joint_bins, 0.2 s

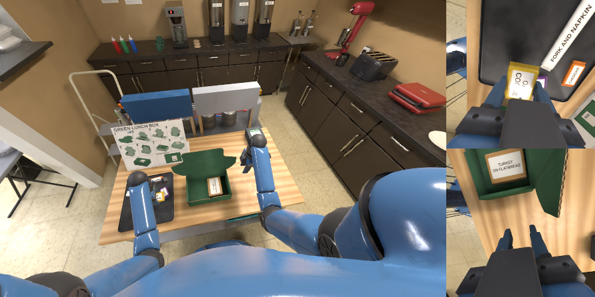R joints 5 12 101 11 -113 -90, 497 -212 164, 1 17 -99, 100 -1 0, 38. L joints 12 3 98 0 -101 85, 450 292 86, 0 0 -100, 99 12 0, 57. Torso joints 798. Base. Camera 104 -14 896, 60 -12 -79, -19 -98 0

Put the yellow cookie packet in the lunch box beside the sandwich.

128 128 128 128 128 128 103 104 127 136 127 122 151 139 128 128 128 128
